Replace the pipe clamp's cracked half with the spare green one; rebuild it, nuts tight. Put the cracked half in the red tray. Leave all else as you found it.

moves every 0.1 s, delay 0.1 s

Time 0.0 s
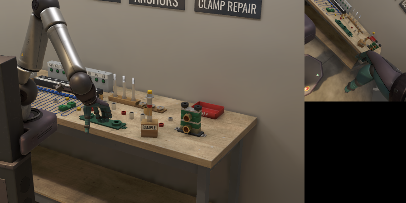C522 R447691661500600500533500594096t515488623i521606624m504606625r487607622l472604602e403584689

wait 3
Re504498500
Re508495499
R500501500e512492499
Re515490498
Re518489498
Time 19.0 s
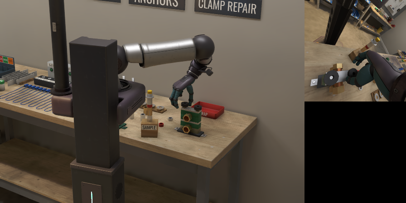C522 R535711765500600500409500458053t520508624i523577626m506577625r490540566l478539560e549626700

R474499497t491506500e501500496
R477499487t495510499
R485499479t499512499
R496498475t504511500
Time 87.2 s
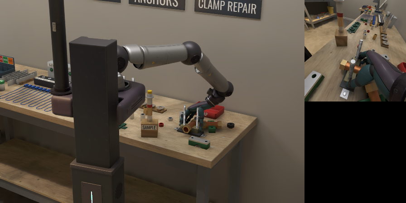C522 R548738762476588460415500552085t515499625i521600625m504600625r487594622l472595607e539637722

R498491499m500482500
R499490500
R499492500
hold
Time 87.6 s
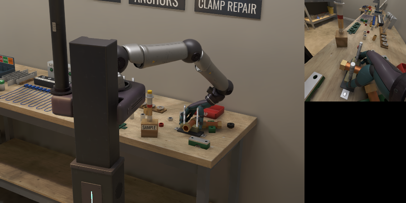C522 R548736762476588460415500552085t515499625i521600625m504600625r487594622l472595607e540635722

hold
hold
hold
R499487500
R499476500
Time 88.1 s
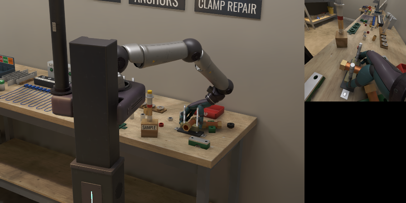C522 R548735762476588460415500552085t515499625i521599625m504600625r487594622l472595607e540634721

R499464500
R498459499
R498456499
R498455499
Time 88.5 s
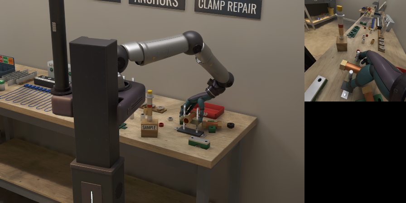C522 R548723762476589460415500552085t515499625i521600625m504600625r487594622l472595607e540623720

R499454500
R499454500
R499453500t504550494
R499454499500501500500
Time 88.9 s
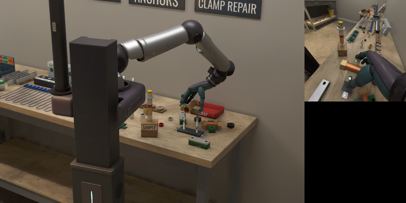C522 R548711762476589460415500552085t515499625i521600625m504600625r487594622l472595607e540615718

R503460496500504500500
R509469491500509500500
R519482484499518501500
R528493478500527501500
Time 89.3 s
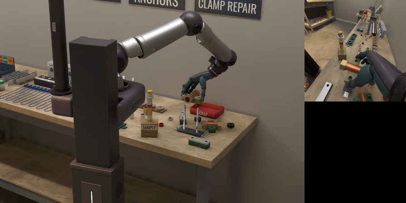C522 R549699761474589462418500557085t515499625i521600625m504600625r487594622l472595607e539605715

R532501475500534500500
R533506475500539500500
R530508476500540500500
R528509477500541500500
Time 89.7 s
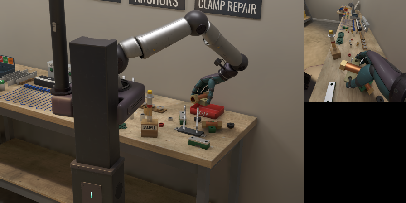C522 R559700754461588473443500582085t515499625i521600625m504600625r487594622l472595607e543603704

R527510477500541500500
R525511477500541500500e503488463
R524513478500541499500
R524514478500541499500
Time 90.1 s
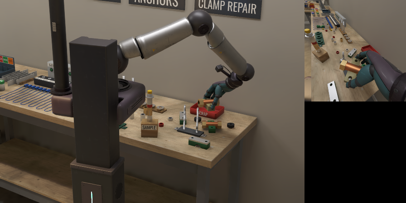C522 R568704747453588495490500600085t515499625i521600625m504600625r487594622l472595607e545599688

R524518478500541499500
R523523478500541500500
R519531481500538500500
R514539484500534500500
